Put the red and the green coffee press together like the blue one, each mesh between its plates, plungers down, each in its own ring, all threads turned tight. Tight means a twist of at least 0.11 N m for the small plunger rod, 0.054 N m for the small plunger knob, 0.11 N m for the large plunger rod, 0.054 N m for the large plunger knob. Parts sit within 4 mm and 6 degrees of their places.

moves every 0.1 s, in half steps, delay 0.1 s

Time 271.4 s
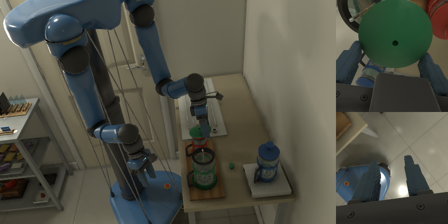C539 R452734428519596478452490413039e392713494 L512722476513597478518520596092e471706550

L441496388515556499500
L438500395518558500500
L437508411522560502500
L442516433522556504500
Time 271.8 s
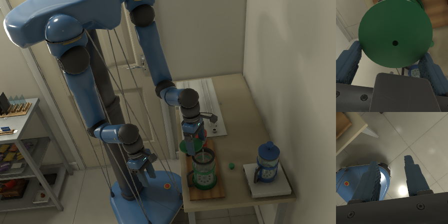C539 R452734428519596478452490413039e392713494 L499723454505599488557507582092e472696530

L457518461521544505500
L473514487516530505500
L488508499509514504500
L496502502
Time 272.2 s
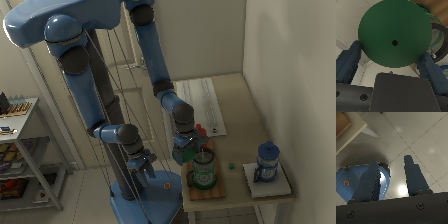C539 R452734428519596478452490413039e392713494 L493726449500600500575500566092e471690523

hold
hold
L525498509
L552498518
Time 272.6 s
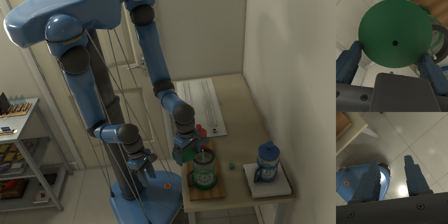C539 R452734428519596478452490413039e392713494 L495726450500600500575500566092e472690523

L566496522
L567496524
L561498522502500499500
L550500517
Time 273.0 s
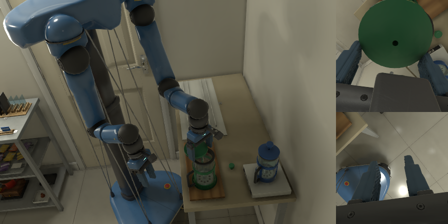C539 R452734428519596478452490413039e392713494 L509726455499600500575500566092e478690525

L528504510
L509510504
L498510501
L498510501
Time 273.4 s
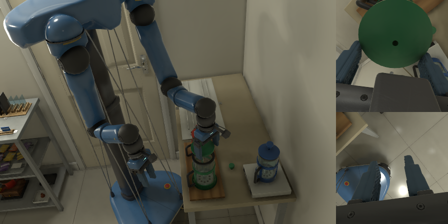C539 R452734428519596478452490413039e392713494 L513727456500600500575500566092e480690525

L500512500
L500512500
L500510500
hold
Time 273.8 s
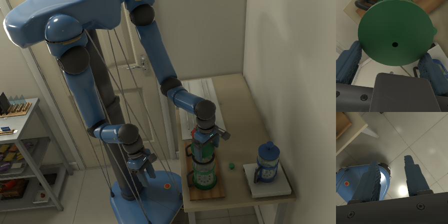C539 R452734428519596478452490413039e392713494 L513730456500600501575500566092e480690526

hold
L498498501
L498500501497500499500
L500510500492500493500
L500518500484500486500
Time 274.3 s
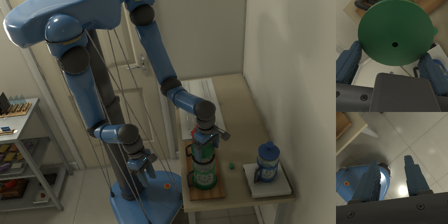C539 R452734428519596478452490413039e392713494 L513730456501600499575500566092e479692527

L501518502480500483500
L501516502481500485500
L500514500484500486500
L502510499487500489500
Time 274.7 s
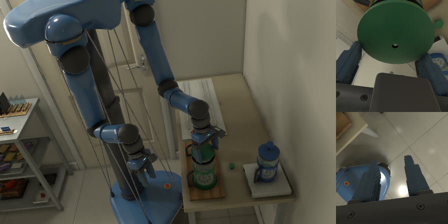C539 R452734428519596478452490413039e392713494 L513733456511598487575500566092e475697534

L502508499
L500506500498500496500
L496504505499500498500
L494500505
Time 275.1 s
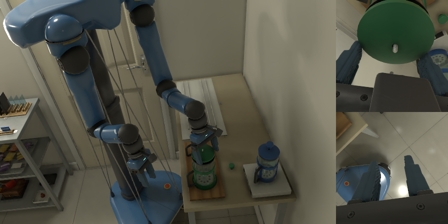C539 R452734428519596478452490413039e392713494 L513736456517597481575500566092e472700538

L496500505
L497504504501500502500
L500508500505500506500
L501510497511500508500
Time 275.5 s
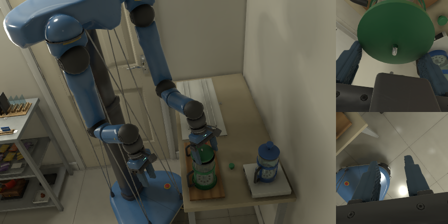C539 R452734428519596478452490413039e392713494 L512737457516597481575500566092e473700538

L503510496512500510500
L503512496510500511500
L500508500507500505500
L499506503
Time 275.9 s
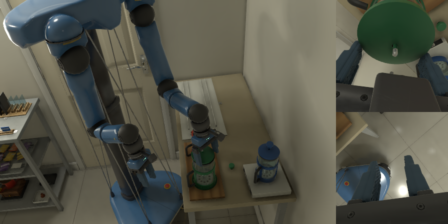C539 R452734428519596478452490413039e392712494 L513738456509599489575501566092e475697533

hold
hold
L501496502498500496500
L502484499494500492500
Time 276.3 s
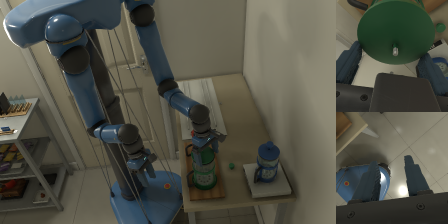C539 R452734428519596478452490413039e392713494 L513738456510599489575500566092e475697534

L501478497491500491500
L499478498494500492500
L500486500
hold
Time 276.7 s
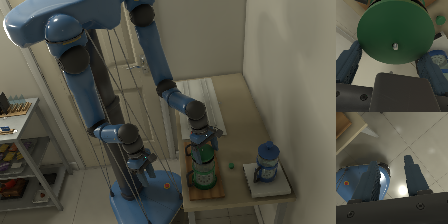C539 R452733428519596478452490413039e392713494 L513734456515598484575499566092e473698535

hold
L500500500
L500500500497500499500
L502502499491500496500
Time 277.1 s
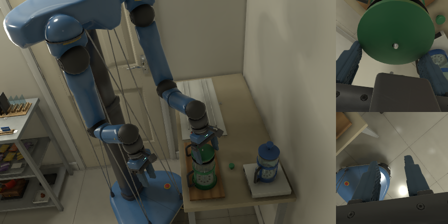C539 R452734428519596478452490413039e392713494 L513734455516597484575499566092e473699536

L504506498486500491500
L504508498491500491500
L500508500
L497504504
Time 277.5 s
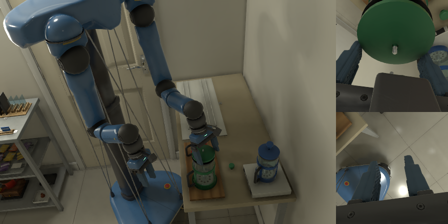C539 R452733428519596478452490413039e392713494 L514736455520595478575499566092e472701539

L494502505
L496502505
L499504503501500502500
L500506500505500504500
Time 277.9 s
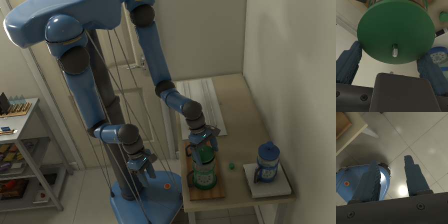C539 R452734428519596478452490413039e392713494 L513736456520596478575500566092e471701540

L502508499509500509500
L503512496512500510500
L503514496512500510500
hold
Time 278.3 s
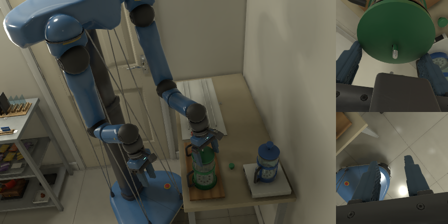C539 R452734428519596478452490413039e392712494 L513739455513598486575499566091e474698535

hold
hold
L500502500
L500500500498500501510
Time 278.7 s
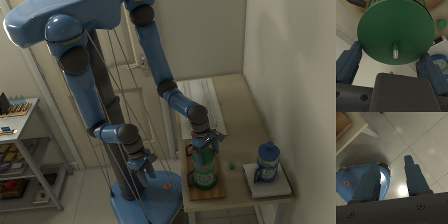C539 R452734428519596478452490413039e392712494 L513739456513598487575499566091e474698535

hold
L500496500
L504474495
L510452493500498500500
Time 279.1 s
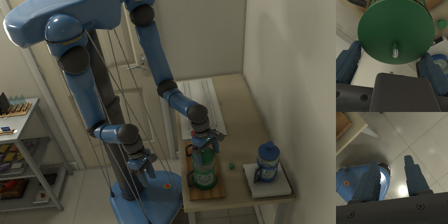C539 R452734428519596478452490413039e392713494 L514736455513598486575500566094e475697534

L513458500497484504500
L519476510495466507500
L525494523492446511500
L532506531491430514493
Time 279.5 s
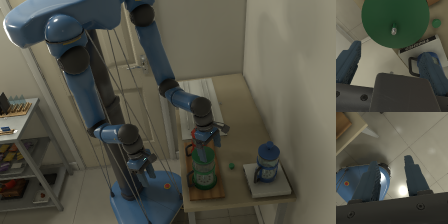C539 R452734428519596478452490413039e392713494 L518731457511598485556506582094e477697534

L538516539490420515500
L541524539489414517500
L540534538489412517500
L537542537490410519493
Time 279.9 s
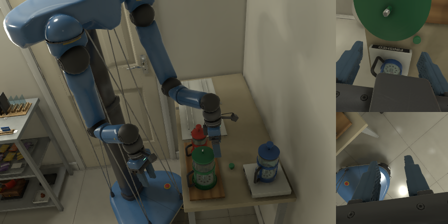C539 R452734428519596478452490413039e392713494 L527736465509598483494517598087e480699540

L536552535490410519500
L536560535490410519493
L533564532492412520500
L530570532492412520493
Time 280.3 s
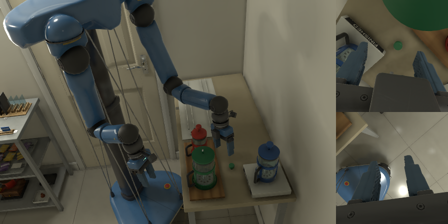C539 R452734428519596478452490413039e392713494 L534749473506598481431517570075e482701546

L528576528492412520500
L526578525492416520493
L521570518494426519500
L517558516497440515493
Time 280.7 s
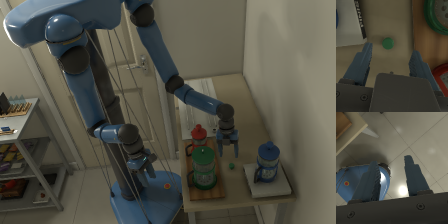C539 R452734428519596478452490413039e392713494 L540766479503598479401506514061e484702549

L513544511498456510500
L506530508499470507495
L502514504497484504500
hold
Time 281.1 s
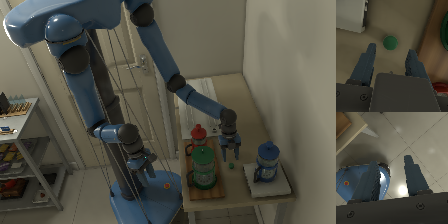C539 R452734428519596478452490413039e392713494 L542773480502598478401500489049e485701549

hold
hold
L502518495
L504536491
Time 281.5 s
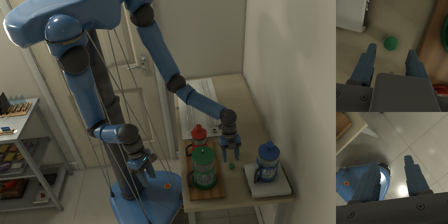C539 R452734428519596478452490413039e392713494 L542775480503597478401500489049e486701548

L503538489
L502534490
L499530494
L500526496
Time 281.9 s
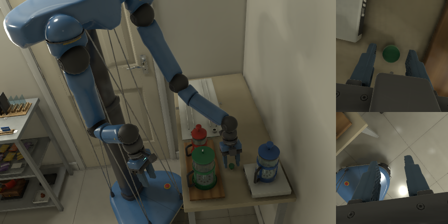C539 R452734428519596478452490413039e392713494 L543783478502598478401500489049e489698545

L501516497
hold
hold
L498498501500500500460
L498500501500500500460
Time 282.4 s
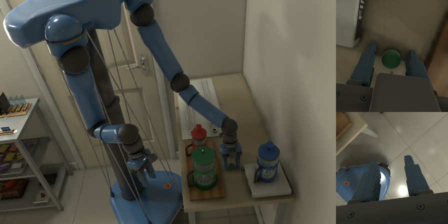C539 R452734428519596478452490413039e392713494 L543785477503597478401500489049e490697544

L500500500502500499460
L500498500500500500460
L500498500500500500472
hold
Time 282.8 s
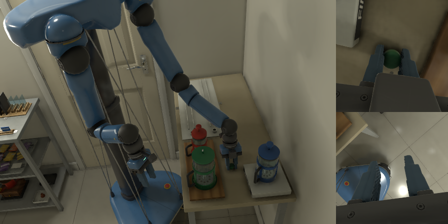C539 R452734428519596478452490413039e392713494 L543785477503598478401500489026e490697544

L500496500
L500478500
L500460500
L500456500
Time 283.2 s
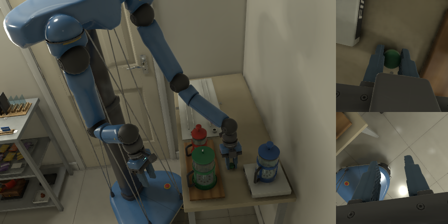C539 R452734428519596478452490413039e392713494 L543781477503598478401501489026e488698545

L498464501
L500478500
hold
hold
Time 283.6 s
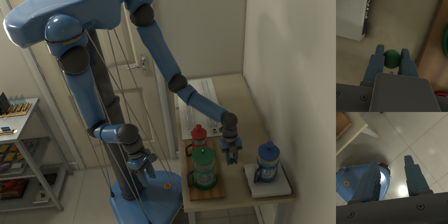C539 R452734428519596478452490413039e392713494 L543775478503598478401501489026e487699546

L497470499500502500500
L495438498500504500500
L489416497500506500500
L483402493501508502500
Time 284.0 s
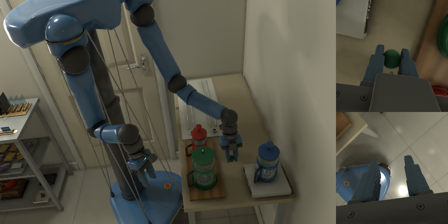C539 R452734428519596478452490413039e392713494 L542766477503598478400501491026e485701548

L474396489501510502500
L466398482500510500500
L454404477500510500500
L442412472501512502500
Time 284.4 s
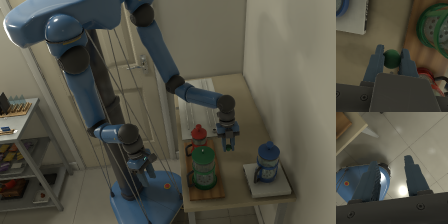C539 R452734428519596478452490413039e392713494 L536744474501598478400501498026e483701546

L430422466501512502500
L423432461501512502500
L421448460501512502500
L424464463500512500500
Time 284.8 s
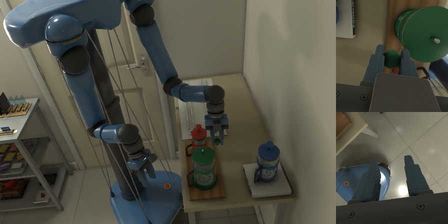C539 R452734428519596478452490413039e392713494 L520727466499598478400500507026e480699540

L437478470500510500500
L455486479498510501500
L477494490
hold
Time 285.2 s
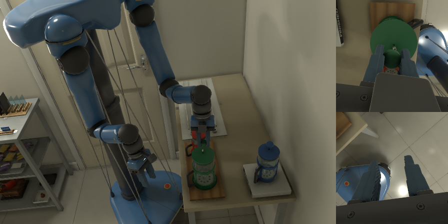C539 R452734428519596478452490413039e392713494 L508723460497598478401501515026e476699538

hold
hold
L501512502
L501524502
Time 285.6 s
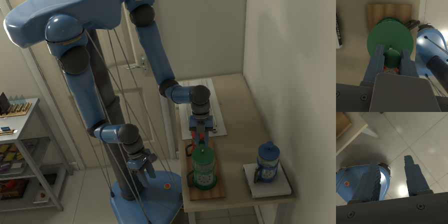C539 R452734428519596478452490413039e392713494 L508723460497598478401500515026e476699538

L501522502
L501512502
L500508500
L500508500
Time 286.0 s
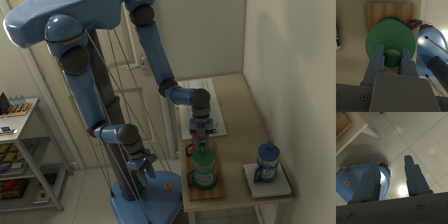C539 R452734428519596478452490413039e392713494 L508727461497598478401500515026e476700539

L500512500
L500514500
L500508500
hold
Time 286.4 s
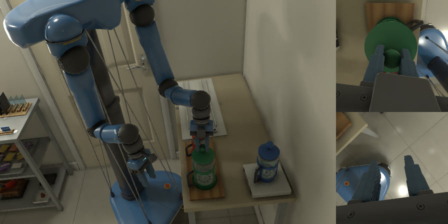C539 R452734428519596478452490413039e392712494 L508730461497598478401500515026e475700540

L500504500
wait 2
L500502500
L500502500501500502512
hold
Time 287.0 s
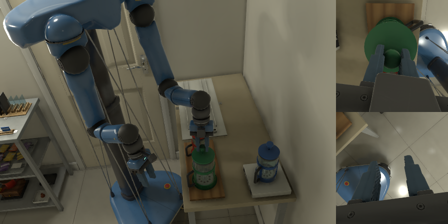C539 R452734428519596478452490413039e392713494 L508730461497598478401500515026e475700540

hold
hold
hold
L500498500
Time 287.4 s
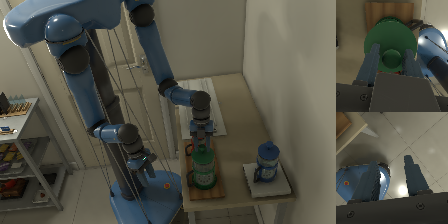C539 R452734428519596478452490413039e392713494 L508730461496598478401500515038e475700540

L500498500502500499500
L501500502514500497500
L500500504527500495500
L499500503529500496500
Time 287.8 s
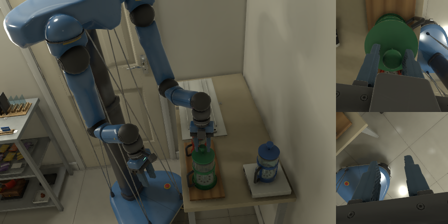C539 R452733428519596478452490413039e392713494 L508730461498599489401500515038e476698535

L499500503523494497500
L501500502512458498500
L501500502504418500500
L499498503500400500500
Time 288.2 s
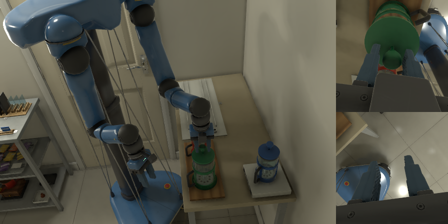C539 R452734428519596478452490413039e392713494 L508730461500600500401500483038e477695531

L499498503500398500500
L500500500500398500500
L499500498500398500500
L499500498500398500500
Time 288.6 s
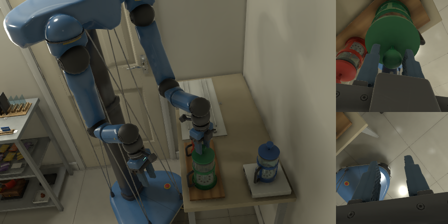C539 R452734428519596478452490413039e392713494 L508730461500600500442500418038e477695531

L500500500500396500500
L501500502500396500500
L501500502500398500500
L500498500500398500500
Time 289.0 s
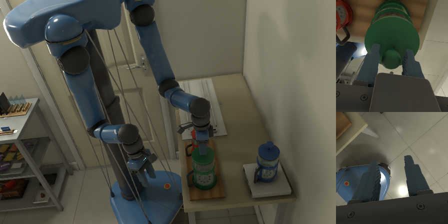C539 R452734428519596478452490413039e392713494 L508730461500600500517500401038e477695531

L500498500499398498500
L498500501499398498500
L498500501500398500500
L500500500500398500500
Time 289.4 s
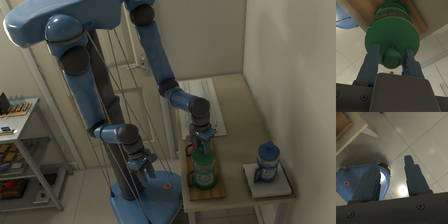C539 R452734428519596478452490413039e392713494 L508730461500600500581500442038e477695531

L500500500500396500500
L500500500500396500500
L500498500500404500500
L500498500500442500500
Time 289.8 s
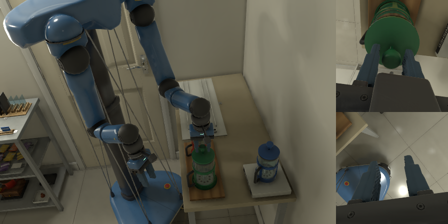C539 R452734428519596478452490413039e392713494 L508730461500600500599500515038e477695531

hold
L500500500500498500500
L500500500499500498462
hold
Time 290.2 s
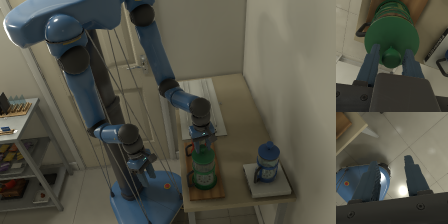C539 R452734428519596478452490413039e392713494 L508730461500600500597500524038e477695531

L498500501500500500500
hold
hold
hold
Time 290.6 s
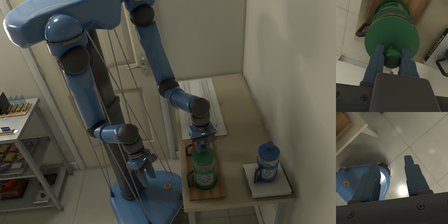C539 R452734428519596478452490413039e392713494 L508730461500600500597500524026e477695531

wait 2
L500502500500546500500
L500506500500592500500
L501506502500608500500
L501506502500610500500
